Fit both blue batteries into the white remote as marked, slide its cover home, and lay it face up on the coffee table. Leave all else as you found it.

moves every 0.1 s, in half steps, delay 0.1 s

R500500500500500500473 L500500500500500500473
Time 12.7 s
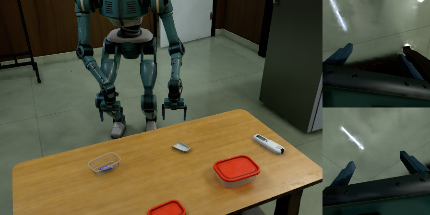C529 R419756656500600500600500492110e379664707 L513744638500600500600500492110e518664709

R494492499 L507496502500496500500
R486482498 L519490509500492500500
R469462498 L539478519500482500500
R452440496 L561466529500470500500
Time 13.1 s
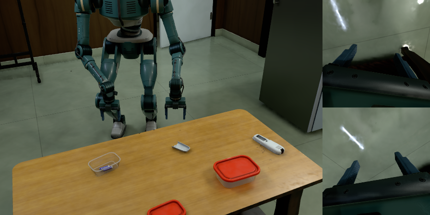C529 R417753655500600500600500492083e377664708 L516743640500600500600500497086e519664711

R441426494 L578456535500464500500
R434418494 L586452539500462500500
R431416494 L587452540500460500500
R431416494 L587452540502458499500
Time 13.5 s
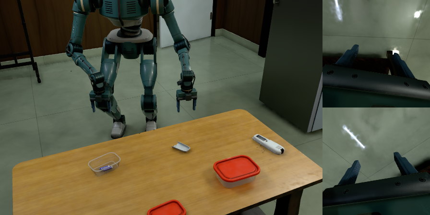C529 R403736654500600499600500492083e362663713 L534733647500600499597500524083e527662720

R431414494 L588452539502458499500
R431414494 L587452538501458502500
R432416493e437468499 L588452539501458502500
R432416493 L587452540502460499500
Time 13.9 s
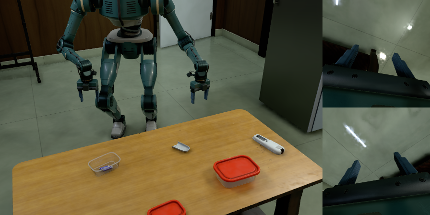C529 R388717653500600499600500492083e348658715 L553722656500600500584500554083e533659728

R435422493 L588452539502460499500
R446434495 L586452539500460500500
R461450494 L587452540500460500500
R475468496 L588452539502458499500
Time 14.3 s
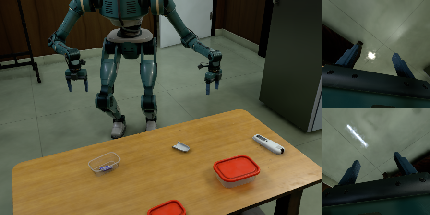C529 R375701652500600499600500492083e336651716 L573711665500600500563500577083e539655732

R487484499 L583456536502462499500
L571460532500466500500
L553470525502474499500
R500502500 L535482517502484499500
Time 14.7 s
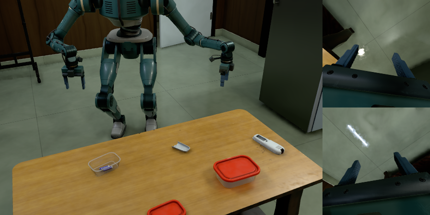C529 R373698652500600500600500492083e334649716 L590702673499600500539501592083e544652733

L520490507499492498500
hold
hold
hold
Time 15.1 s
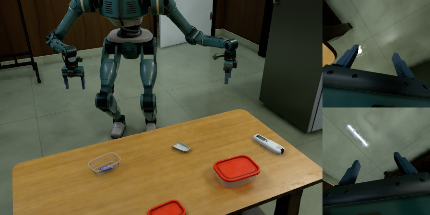C529 R373698652500600500600500492083e334649716 L593700674500600500534500594083e546650732

hold
B501503497
B502507494
B502511492
B503514489
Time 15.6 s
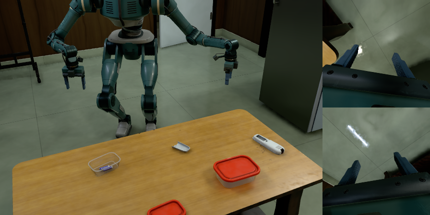C529 R374698652500600500600500491083e335649716 L594700671500600500535500594083e547650731

B504516486
B504519484
B505522483
B506524480
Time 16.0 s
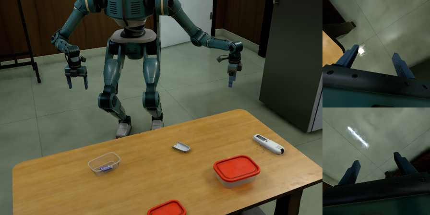C529 R377698653500600500599500487083e341649718 L599700662500600500539500592083e553650724

B506527477
B507529476
B507531474
B508533473
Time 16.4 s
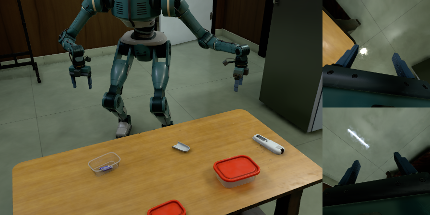C529 R383698653500600500598500480083e351649721 L605700647500600500546500589083e563650713

B508535472
B509536470
B509537469
B509537469
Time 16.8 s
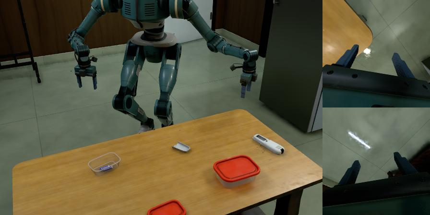C529 R391698653500600500596500471083e364649724 L611700628500600500554500584083e575650697

B509538469
B510538468
B510538468
B509538469
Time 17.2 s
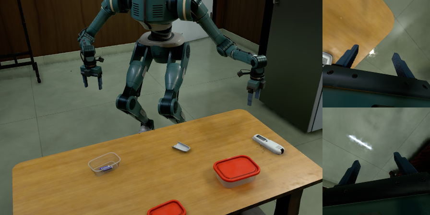C529 R399698653500600500592500462083e379649726 L615700606500600500562500579083e586650679

B509537470
B509536470
B509535471
B508533472
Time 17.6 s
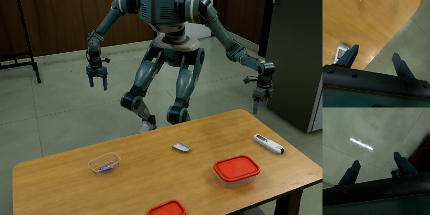C529 R406698652500600500588500453083e394649726 L617700584500600500569500573083e596650659

B507531474
B507529476
B506528477
B506525479
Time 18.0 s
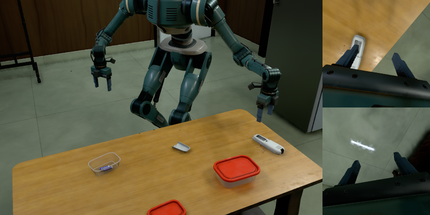C529 R413698650500600500584500446083e407649725 L618700566500600500574500567083e602650642

B505522481
B505519484
B504517486
B503514489
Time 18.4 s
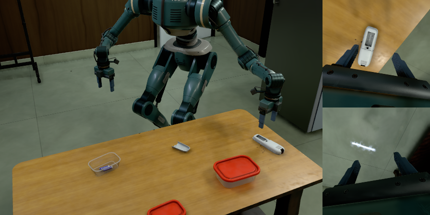C529 R417698649500600500581500442083e416649724 L617700554500600500578500563083e606650629

B502511491
B502508494
B501504497
hold
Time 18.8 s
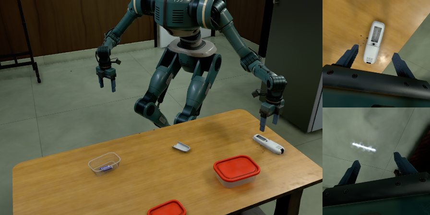C529 R419698648500600500580500440083e420649723 L617700548500600500579500561083e608650623

hold
hold
hold
L503522490500502500486
L507544480500504500500
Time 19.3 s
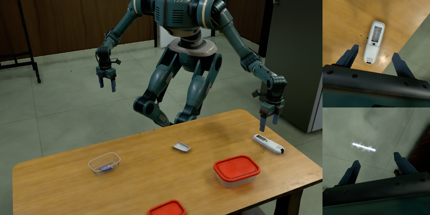C529 R419698648500600500580500440083e420649723 L617700548500600500579500561083e608650623

L509552476500506500500
L508548477
L505528486500502500500
hold
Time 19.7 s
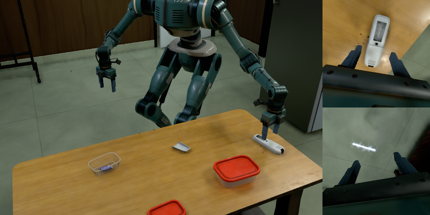C529 R419698648500600500580500440083e420649723 L618710543500600500581500558069e606650617

hold
L500500500
L500502500
L500506500
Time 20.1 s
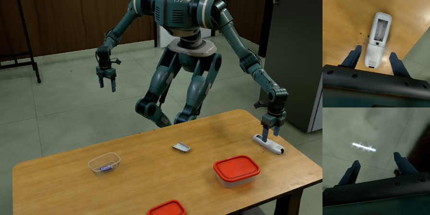C529 R419698648500600500580500440083e420649723 L618711543500600500582500558069e605650617

L500512500
L500524500
L499534498
L499534498499500498500
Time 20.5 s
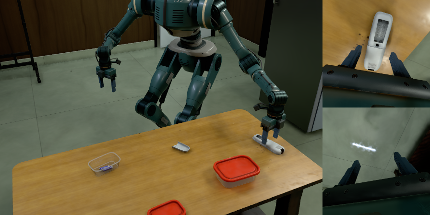C529 R419698648500600500580500440083e420649723 L618715543500600500582500558069e605650616

L500530500
L501522502
L503512500500502500470
L500506500
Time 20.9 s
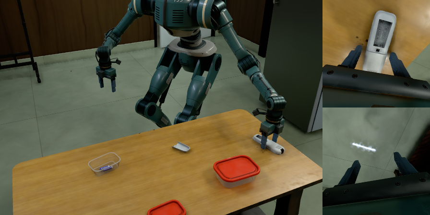C529 R419698648500600500580500440083e420649723 L618721543500600500582500557069e603651615

hold
hold
hold
hold
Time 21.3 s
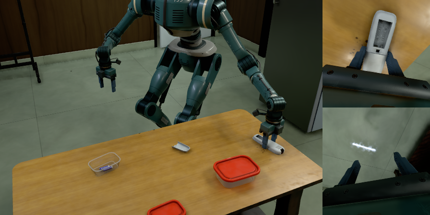C529 R419698648500600500580500440083e420649723 L618722543500600500582500557049e603651615

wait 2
Re490492500
Re474476502
Re464464499
Re463462497
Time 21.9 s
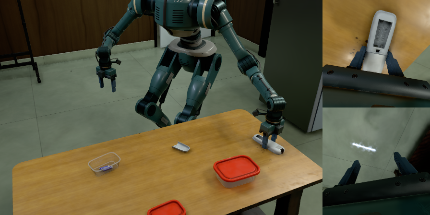C529 R419698648500600500580500440083e418647723 L618722543500600500582500557049e603651615

Re465462496
Re466462495
R503500498500504497494e478472491 L500490500
R511500492504516495500e495496484 L500472500
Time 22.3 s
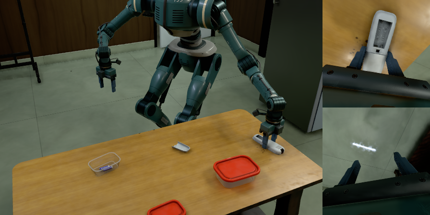C529 R419698648500600500580500440083e410638722 L618722543500600500582500557049e603651615

R525500479507534492500e509516468 L482462503500512500500
R542500466511556484500 L450464510500538500500
R554500455513572478500 L419472515500562500500
R560500451512580476500 L400482519501576502500
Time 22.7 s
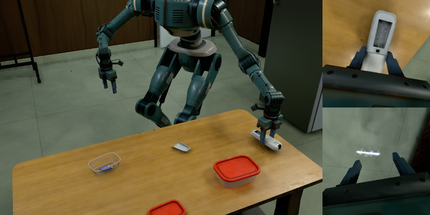C529 R424698643508600504561498421077e411641716 L613715543501600499589500546049e604651618

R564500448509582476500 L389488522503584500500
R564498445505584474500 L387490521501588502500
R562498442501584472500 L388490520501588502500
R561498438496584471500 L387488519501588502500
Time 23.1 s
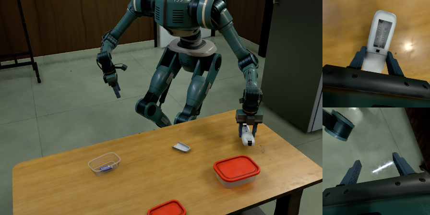C529 R438698632529596499504498400077e420649707 L590711548501600499599499485049e605652622

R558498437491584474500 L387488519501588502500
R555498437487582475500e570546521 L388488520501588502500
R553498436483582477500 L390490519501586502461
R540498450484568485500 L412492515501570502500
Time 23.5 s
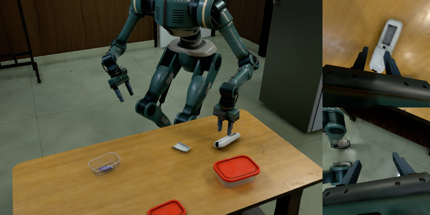C529 R451698618539587471443499418077e433659708 L565709552501600500567499426039e604651617

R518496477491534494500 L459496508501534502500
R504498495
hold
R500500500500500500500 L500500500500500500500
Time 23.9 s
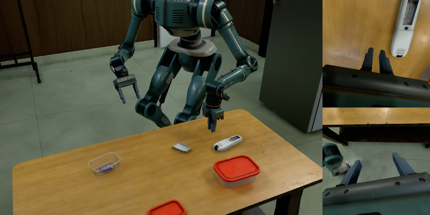C529 R456697611533582453420498440077e443663711 L553708554500600500540500409011e601651612

hold
L514492492500496500540
L539480479500488500540
L559484469500482500540
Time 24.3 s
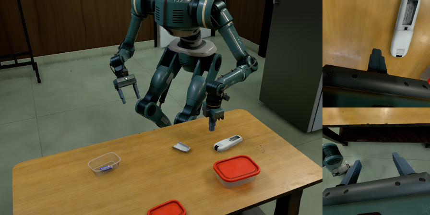C529 R456697611533582453420498440077e443663711 L555707554500600500541500409001e602650612

L572500462500482500540
L567520466500484500540
L547536476500486500540
L525534487499490498532
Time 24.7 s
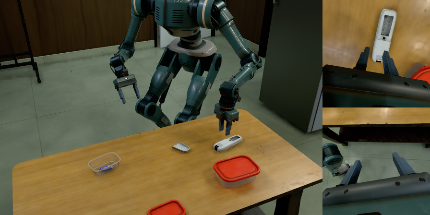C529 R456697611533582453420498440077e443663711 L569707546500600500553500415037e606647612

L509518496
hold
hold
hold
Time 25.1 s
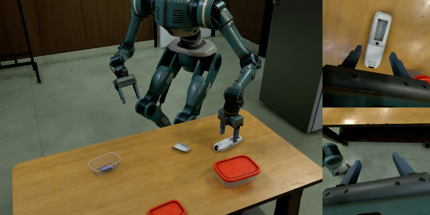C529 R456697611533582453420498440077e443663711 L572711545501600500556500417069e605648612

L500506500
L500514500
L500524500
L500532500501500502500
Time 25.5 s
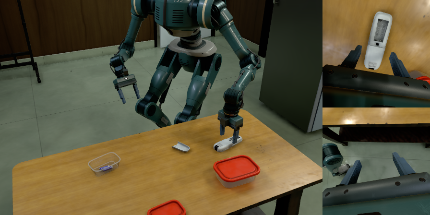C529 R456697611533582453420498440077e443663711 L572713545501600500556499417069e605648612

L500532500
L501530502
L500522500
L502512499500500500470
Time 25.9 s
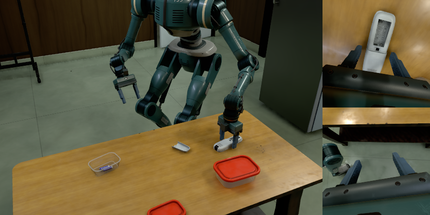C529 R456697611533582453420498440077e443663711 L572720545500600501556501417069e602650612

L500506500
L498502501
hold
hold
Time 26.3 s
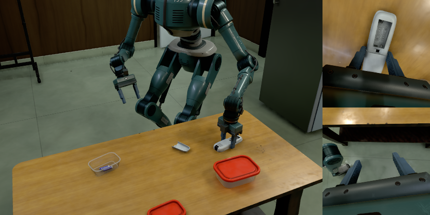C529 R456697611533582453420498440077e443663711 L572722545500600500556500417049e602650612

hold
R516486478492528493500 L500482500500500500490
R534474455484556489500 L496466501500504500500
R539490449480566490500e622528507 L473460507500518500500
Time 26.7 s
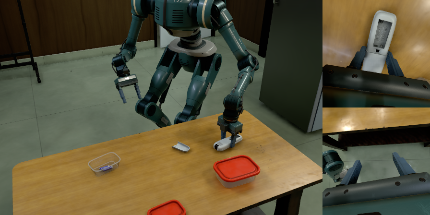C529 R458695608529579446412499452077e445664711 L572719545500600500556500417049e602650612

R533512453480562493500 L446462515500536500500
R518514474486538495500 L421472521500554500500
R507506492 L406480524500564500500
R500502500500502500500 L399482525501568502500
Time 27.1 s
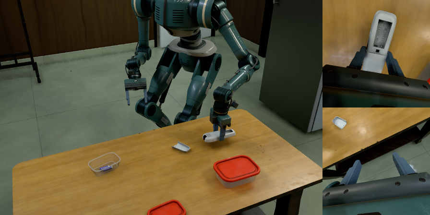C529 R464696600510571430401500486077e468668712 L558712549500600500527500404049e603648610

L399484525501568502500
L397484526501568502500
L399484527501568502500e448512474
L400484526500568503500
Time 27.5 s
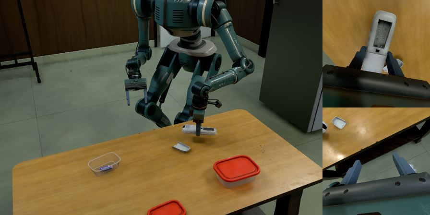C529 R464696600510571430401500486077e469668712 L535708554500600500475500403049e594649603

L399484525500568503500
L401482524500568500500
L399484525500568500500
L397484526501568502500
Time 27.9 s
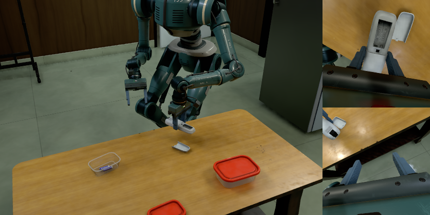C529 R464696600510571430401500486077e469669712 L513705560500600500429500429049e581651597

L400484526501566502500
L409484522501562502500
L420486519500554500500
L443490514500538500500
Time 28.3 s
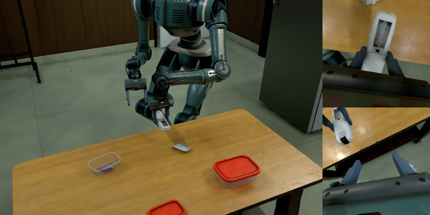C529 R464696600510571430401500486077e469669712 L492701566501600501404501471049e564650592

L467496509501522502500
L485498503501510502500
hold
L499498498498500501500
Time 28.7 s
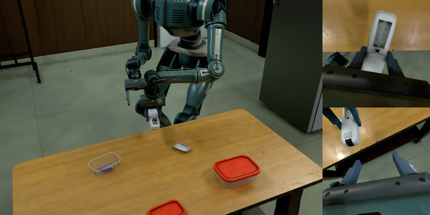C529 R464696600510571430401500486077e469669712 L485700567500600501401501486049e557648591

hold
hold
Re484498502
Re472498503
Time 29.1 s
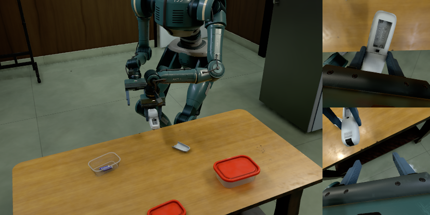C529 R464696600510571430401500486077e469669712 L485700567500600500401500486049e557648591

R499502498
R500502500
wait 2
L500500500
B502498501
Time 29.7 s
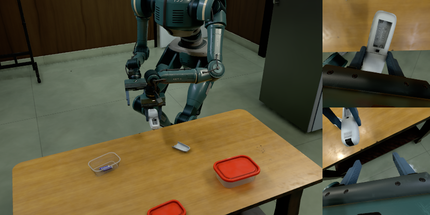C529 R464696600510571430401500486077e465668713 L485700567500600500401500486049e557648591

B506495502
B511492504
L500500500 B515488505
B519484507
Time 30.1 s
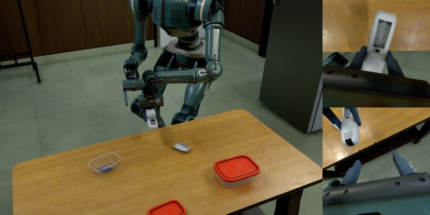C529 R461696598511571430401500485077e462668711 L482700566500600500401500485049e554648590

B524480508
B528478509
B531475511
B534472512
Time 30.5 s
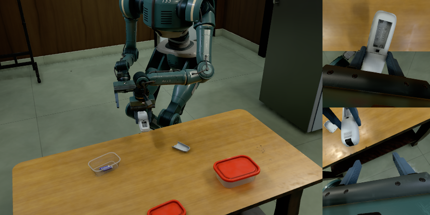C529 R449696593512571430402500482077e449668707 L472700561500600500402500483049e544648588

B537470513
B540468514
B542467515
B544465515
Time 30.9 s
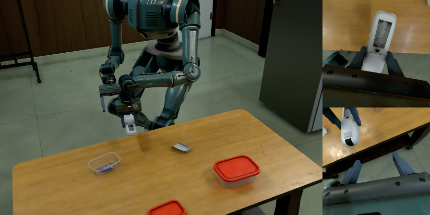C529 R432696585515571431402500478077e428668698 L456700554500600500402500479049e528648583

B546464515
B547463516
B546463516
B546463516
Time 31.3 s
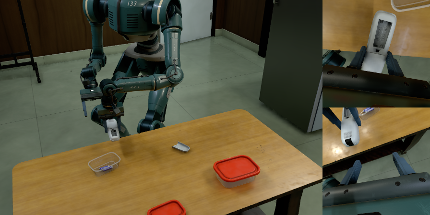C529 R412697574519571432404500473077e403668687 L437700544500600500403500474049e508648577

B546463516
B546464516
B544465516
B542466515
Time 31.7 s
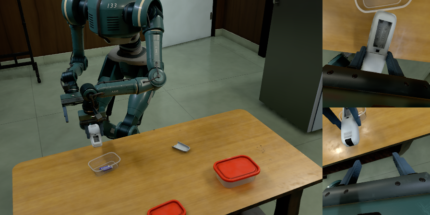C529 R393696562522571433405500469077e378668674 L419700533500600500405500469049e488648569

B540468514
B537470512
B534473511
B531475511
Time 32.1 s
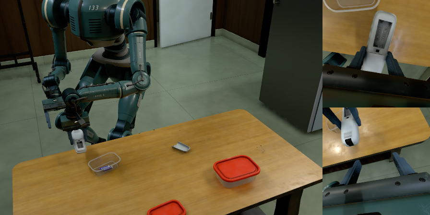C529 R377697551525571434406500465077e356668662 L404700523500600500406500465049e471648562

B527478510
B523481508
B519485507
B516488506
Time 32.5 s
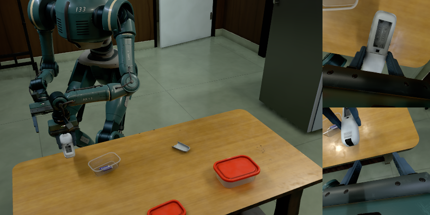C529 R366696543527571435407500462077e342668653 L395700516500600500407500463049e460648557

B511491504
B506494502
hold
hold
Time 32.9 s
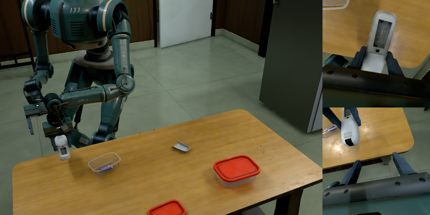C529 R362696540527571435408500461077e335668649 L391700514500600500408500462049e455648554

R495500494 L499516498
R491500487e511500492 L496536495
L493560490
R498500497 L492574489
